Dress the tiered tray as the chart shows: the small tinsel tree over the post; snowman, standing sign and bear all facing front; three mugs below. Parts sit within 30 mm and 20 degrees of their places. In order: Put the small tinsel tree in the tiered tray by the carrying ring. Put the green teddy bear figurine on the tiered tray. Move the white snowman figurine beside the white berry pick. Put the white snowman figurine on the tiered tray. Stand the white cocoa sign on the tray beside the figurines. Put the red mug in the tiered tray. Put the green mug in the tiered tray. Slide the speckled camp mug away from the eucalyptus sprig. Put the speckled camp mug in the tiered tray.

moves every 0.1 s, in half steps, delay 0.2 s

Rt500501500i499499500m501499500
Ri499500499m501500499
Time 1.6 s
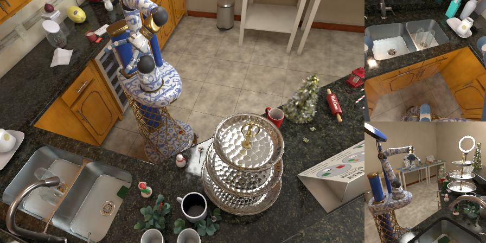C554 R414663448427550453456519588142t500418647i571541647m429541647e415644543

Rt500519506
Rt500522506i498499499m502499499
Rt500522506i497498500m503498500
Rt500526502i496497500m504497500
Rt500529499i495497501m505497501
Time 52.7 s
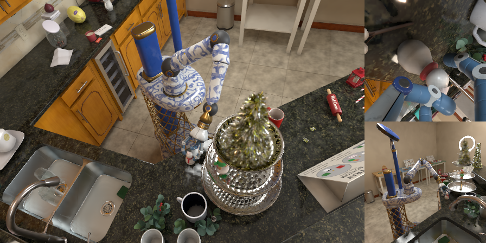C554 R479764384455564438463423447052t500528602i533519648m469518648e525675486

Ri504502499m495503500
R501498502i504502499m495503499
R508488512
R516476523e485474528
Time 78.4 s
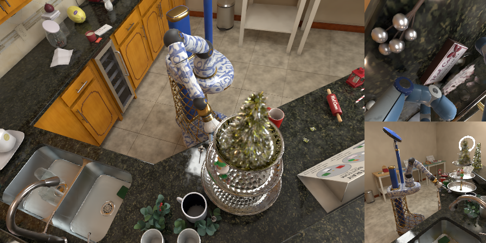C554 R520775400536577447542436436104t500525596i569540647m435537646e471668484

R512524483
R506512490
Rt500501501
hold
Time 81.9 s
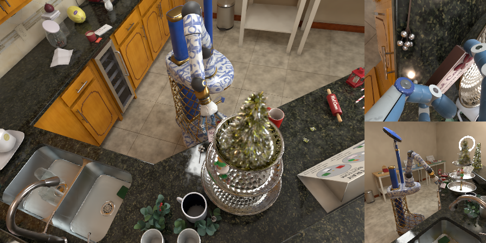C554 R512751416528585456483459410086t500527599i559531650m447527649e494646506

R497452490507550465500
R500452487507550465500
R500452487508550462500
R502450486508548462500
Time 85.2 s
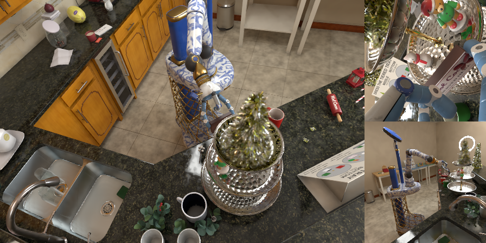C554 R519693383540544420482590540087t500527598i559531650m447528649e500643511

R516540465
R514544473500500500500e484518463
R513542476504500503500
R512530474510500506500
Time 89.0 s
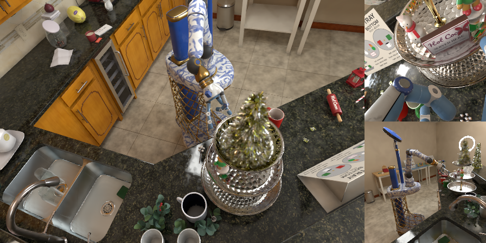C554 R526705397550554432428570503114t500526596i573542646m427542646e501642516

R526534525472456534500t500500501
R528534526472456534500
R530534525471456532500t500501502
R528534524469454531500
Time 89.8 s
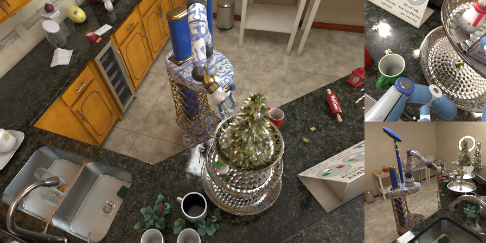C554 R539720409563556446429514431115t500526597i573542646m427542646e500643512

R528534524466454526500t500499499
R528534526466456526500t500500498e488508484
R528534526465456524500
R526532525464454522500
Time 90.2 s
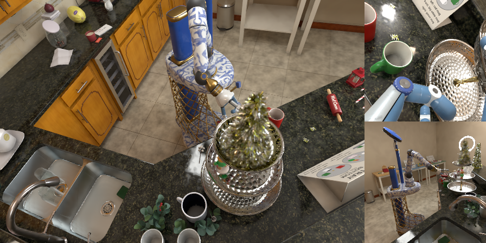C554 R545726414568556453452485413114t500525596i573542646m427542646e499644509

R528532524464454522500t500500501
R530534525462454523500t500500501
R530534525461454521500
R528534526462456519500t500501501
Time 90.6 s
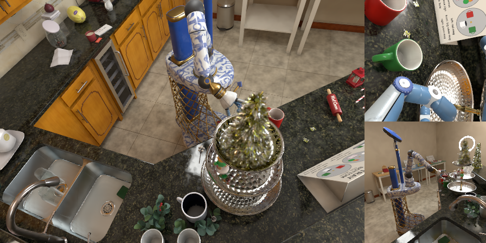C554 R551734419573557462489455412114t500526596i573542646m427542646e497646505

R526534525461456517500t500501502
R528534526461454515500t500501501
R528534526461454515500t500499499
R528532524461456515500t500499499
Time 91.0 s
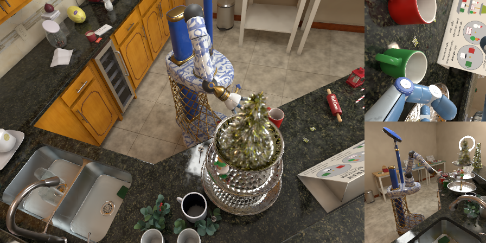C554 R558742425577557471525432431115t500527598i573542646m427542646e495649499

R528532524460456513500
R525532523463458511500t500499499
R521526521469464509500
R519520515474472506500t500500499
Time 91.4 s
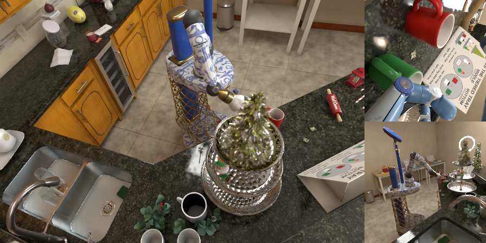C554 R564749431579558480550420466114t500526596i573542646m427542646e494652494

R512514512482480504500
R508510507488488504500
R504504503495494503500t500501501
hold
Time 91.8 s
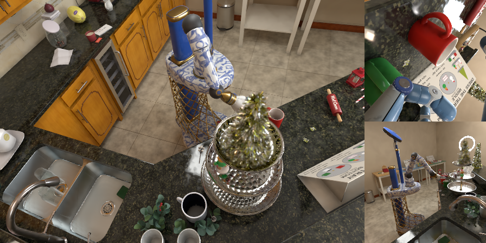C554 R567752433579559484557419487114t500526595i573542646m427542646e494654491

Rt500501502
hold
R503500501t500501502
R516506505t500500499
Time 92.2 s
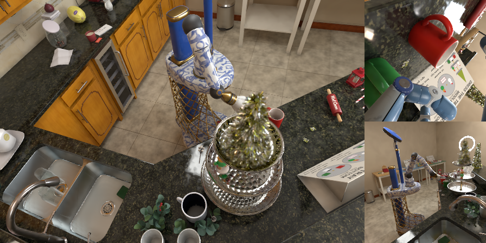C554 R567753433579559484558419488115t500527598i573542646m427542646e494654491

R533514508500502500500
R547522506
R553528503500502500500
R552532497
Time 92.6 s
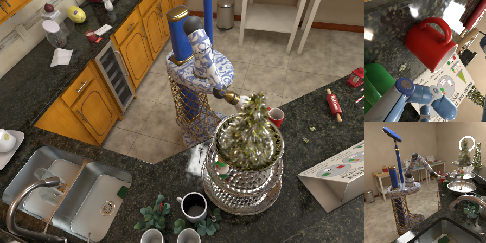C554 R575756435579559484558419487115t500527596i573542646m427542646e495656487

R547532492
R539528494t500500501
R529520495
R514510497t500500502
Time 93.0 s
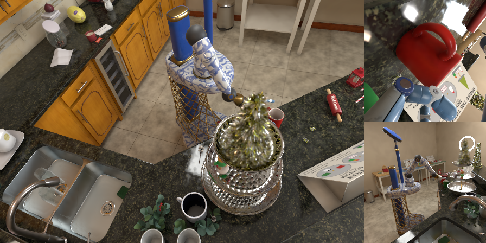C554 R584763433579559484558419487115t500527597i573542646m427542646e498662479

hold
R500500500t500501502
hold
R500500500500502500500i497498500m502499500
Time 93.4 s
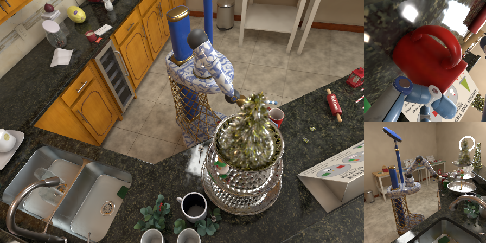C554 R586764433579559484558419487115t500527599i573542646m427542646e498664477

Rt500499498i493496502m507497502
R500498500i485491506m515492506
Rt500499498i485491505m515491505
Rt500499499i485491504m515491504
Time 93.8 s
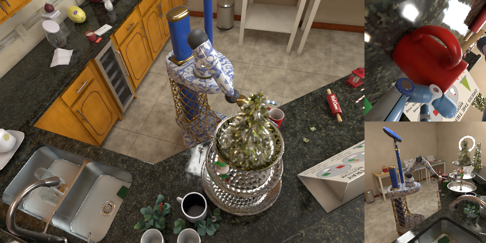C554 R586764433579559483558419487106t500527598i567539647m433539648e498664478

Ri485491503m515491503
Ri485491502m515491502
Ri485491501m515491501
Rt500501501i485491500m515491500
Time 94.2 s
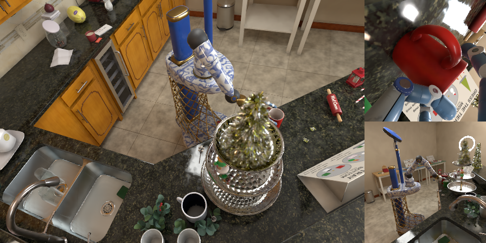C554 R586764433579559483558419487077t500526597i549528652m451528652e498664478

R500500500i484492499m516492499
Rt500501501
Rt500501502i484493499
Ri484494499
R498498501t500501502
R498482501t500500502i485494499m516494499
R498460501
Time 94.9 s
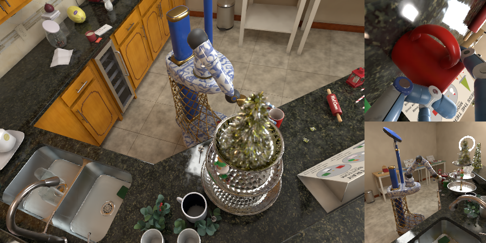C554 R586764433579559483557419487070t500528599i544524653m455524653e498664478

R495434509
R490412521
R483400537
R475394553
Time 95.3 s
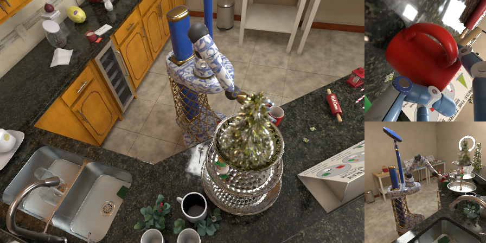C554 R585753434579559483558419487067t500528601i544519653m456520653e500654489

R472392561
R472394561
R476402554
R479414548
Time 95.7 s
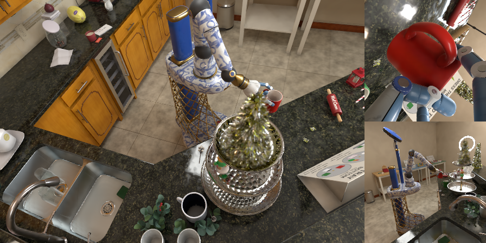C554 R579727447579559482558419487067t500528601i544519653m456520653e506641519

R484438535
R490460521
R495478507
hold
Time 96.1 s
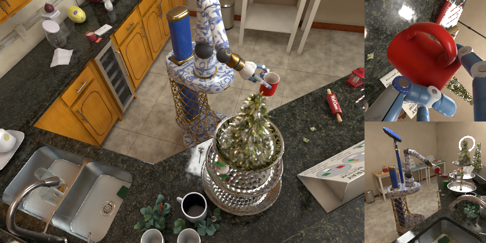C554 R576714455579559482558419487067t500528601i544519653m456519653e512639537

R500498500500498500500
hold
hold
B501500500
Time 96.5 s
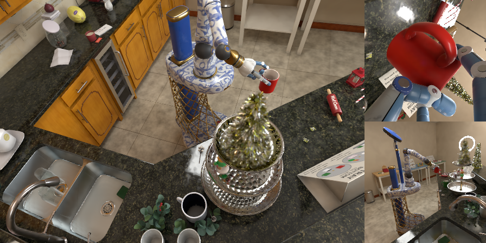C554 R576713455579559483558419487067t500528601i544519653m456520653e512639538

B505501500
B514501500
B523502500
B530503501
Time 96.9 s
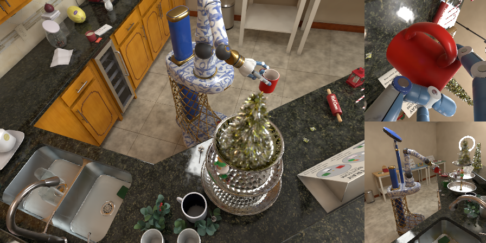C554 R577712454579559483558419487067t500528601i544519653m456519653e514639536

B536503501
B539503500
B540503500
B537503500
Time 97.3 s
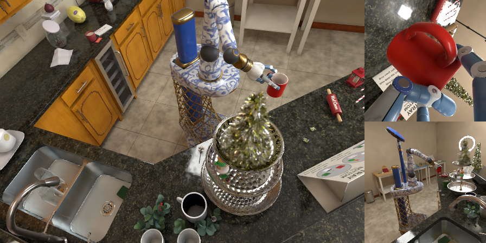C554 R587712445579559483558419487067t500528601i544519653m456520653e525639525

B531502501
B523502501
B515501500
hold
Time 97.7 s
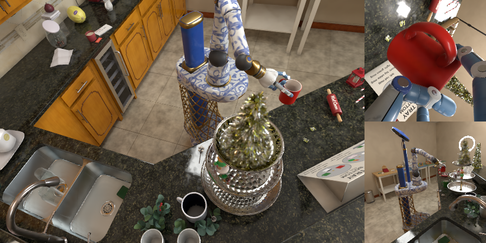C554 R598713433579559483558420487067t500528601i544519653m456520653e534639515

hold
hold
hold
hold
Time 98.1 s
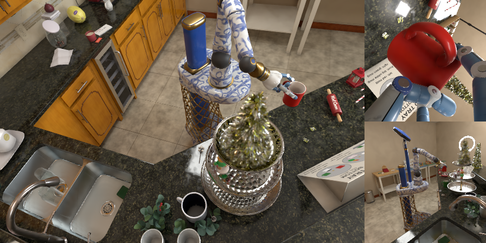C554 R599712432579559483558419487067t500528601i544519653m456520653e535639514

hold
hold
R500502500
R500514500e500514500
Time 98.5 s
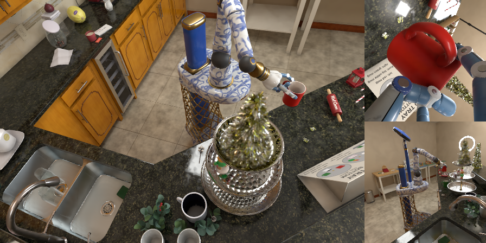C554 R599713432579559483558419487067t500528601i544519653m456519653e535639514

R498526501e501530502
R498538501e501540502
R500546500e498542496
R500550500e497542495
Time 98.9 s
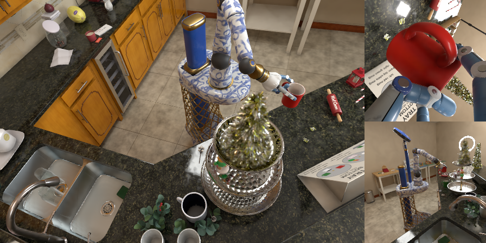C554 R599717432579559483558419487067t500528601i544519653m456520653e535645514

R500544500e499540498
R500538500e500540500
R498538501e501540502
R498536501e502540504
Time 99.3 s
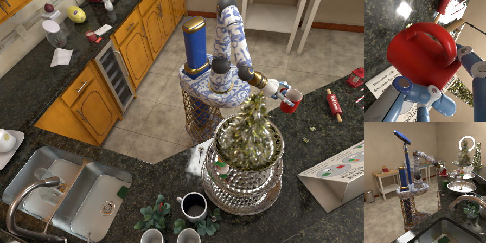C554 R599728432579559483558419487067t500528601i544519653m456520653e535654513

R500536500e501540502
R500538500e500540500
R500538500e500540500
R498536501e501540502
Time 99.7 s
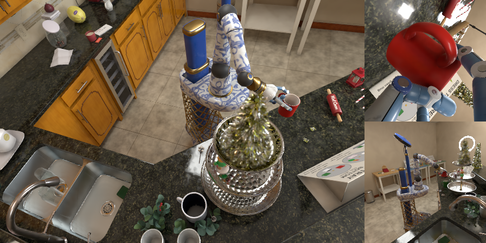C554 R599737432579559483558419487067t500528601i544519653m456520653e535663513

R498536501e501540502
R500538500e500540500
R500532500e502540504
R500520500e502536508
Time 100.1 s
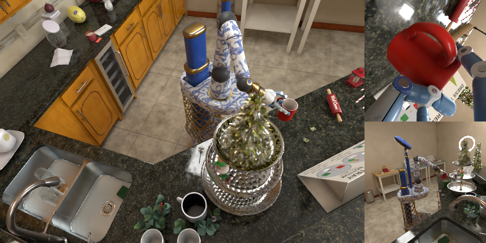C554 R599745432579559483558419487067t500528601i544519653m456520653e535671513

hold
hold
R497500499
hold
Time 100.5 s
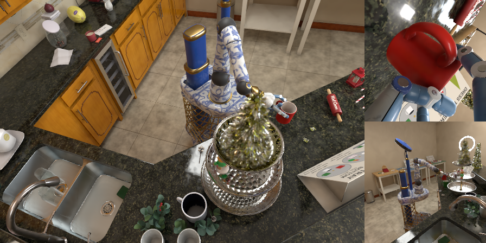C554 R599749432579559483558419487067t500528601i544519653m456520653e535676514

hold
R498496496500508500500
R496494493500516500500
R495494489499526498500
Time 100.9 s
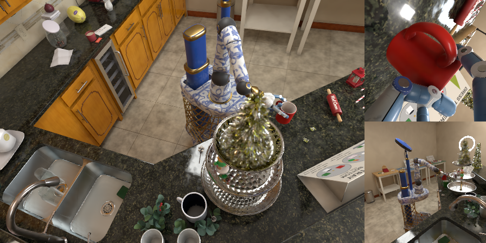C554 R599749432579559483558419487067t500528601i544519653m456519653e536676515

R494492483499536498500
R493488477500546500500
R495484471500554500500e529514564
R496484469500560500500e535516563
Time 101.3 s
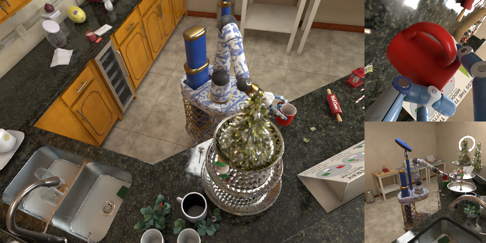C554 R597748428573559465553419474067t500528601i544518653m456519653e539677524

R496484469498562501500e538518555
R495482467498564501500e553522550
R495480467500564500500e595540552
R497478466497562499500e644570552
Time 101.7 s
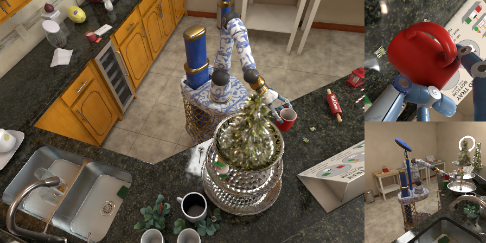C554 R595745420550559437537419454067t500528601i544518653m456519653e548681535

R497482466498562501500e676606540
R496486464500562500500e679630514
R495488462500564500500
R497486462501562502500
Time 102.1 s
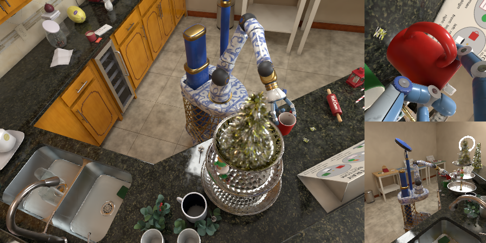C554 R593740411512559420508419442067t500528601i544518653m456519653e583702543

R497484462500562500500
R494484461498562501500
R495484462498562501500e546560404
R495484462500560500500e522526400
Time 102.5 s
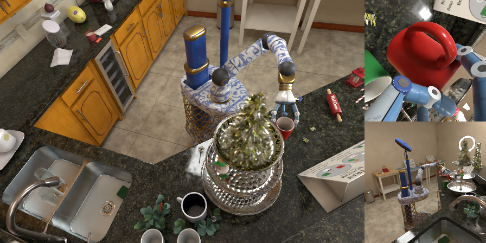C554 R592737404478559422484419443067t500528601i544518653m456519653e606726528

R493484463499556498500e508510398
R496484469497546499500e501508403
R498488474497536499500e495508418
R498490483497526499500
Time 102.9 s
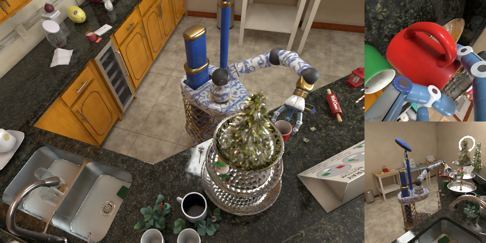C554 R589735396447559439461419455067t500528601i544518653m456519653e608730505

R496494488500516500500
R497496495500508500500
hold
R501498502
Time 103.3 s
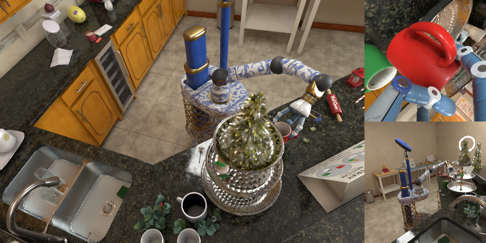C554 R588733393437559450454419463067t500528601i544518653m456519653e607731495

hold
R499496498
R492492488
R483488475
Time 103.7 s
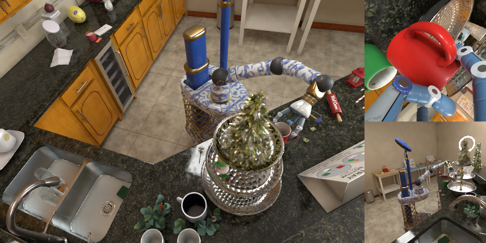C554 R589733393437559450454419463067t500528601i544518653m456519653e607731495

R473498458501498502500
R463510447
R457514445
R457512450
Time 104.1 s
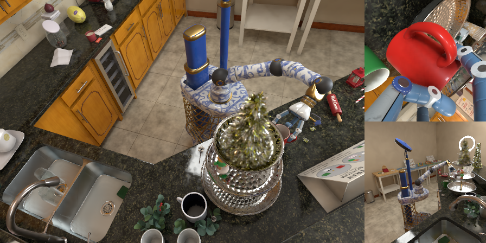C554 R584733386437559450455419463067t500528601i544518653m456519653e604730488

R457508454
R456504455
R456506455
R456508457
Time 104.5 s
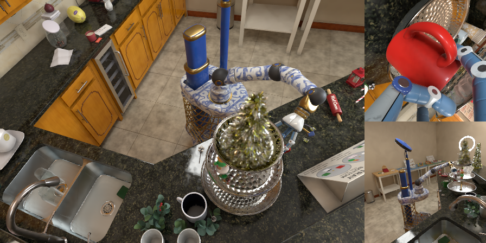C554 R573736374436559450455419463067t500528601i544518653m456519653e601730480

R461516466
R465526475
R467530478e496500493
R470532479e496498493
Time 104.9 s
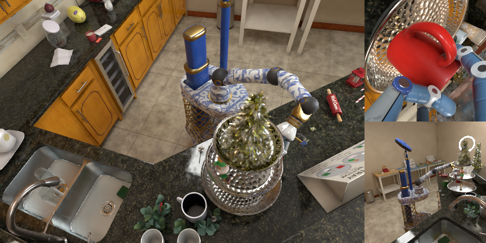C554 R565739366437559450455419462067t500528601i544518653m456519653e598731474

R476532483
R483534488
R491532495e505506502
R497530499e504498507
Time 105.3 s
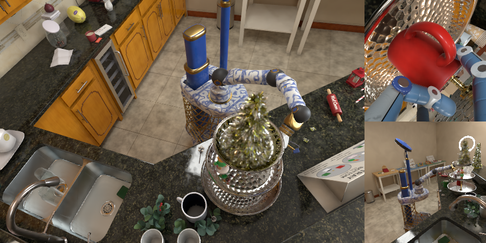C554 R558748362436559450455419463067t500528601i544518653m456519653e598732472

R502526504e505498511
R504520504e506504508
R504510504e505506506
hold
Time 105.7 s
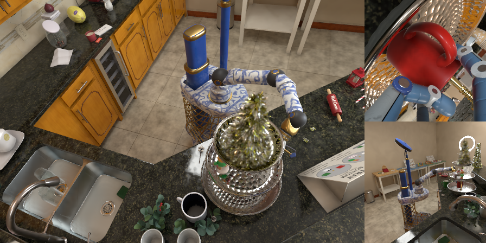C554 R558753362437558449455419463067t500528601i544519653m456519653e599732474

hold
Rt500501502i510506500m490506500
Rt500501501i515510498m485510498
Ri515510498m485510498
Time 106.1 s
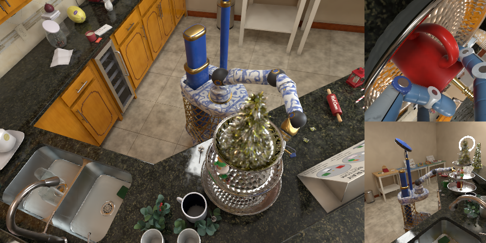C554 R559754362436558449455419463069t500528602i544522653m455521653e600733474

Ri515509496m485510496
Ri506503499m494504499
Ri502501499m499501499
Ri498500499m501501499
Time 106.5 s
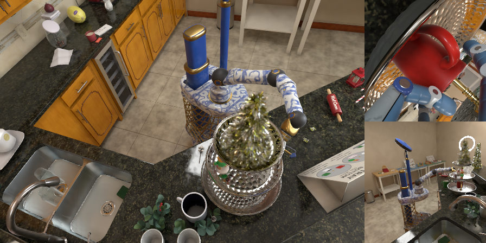C554 R559754362437558449455419463097t500529602i561533650m437533650e599733474

Rt500497501i498500499
Rt500493505m501500499
hold
Rt500493505
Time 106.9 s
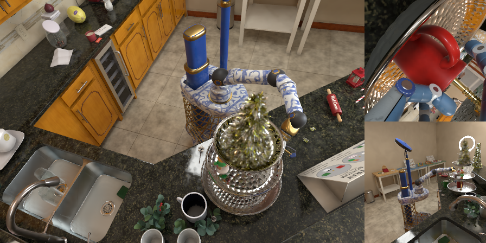C554 R559754362437558449455419463093t500526603i559533649m439533649e600733474

Rt500496501
R500500500t500500497
R511488508t500502495
R523474520i500501499m500501499
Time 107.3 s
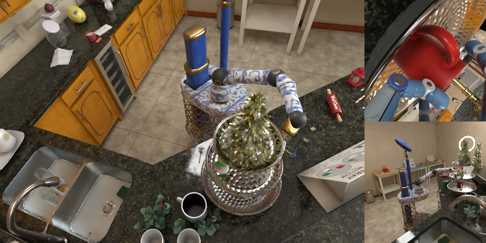C554 R559754362437558449455419463088t500520605i559533649m440532649e599733474

R538464532i500501498m500502498
R549462541
R560466549i501501498
R560474559502498499500
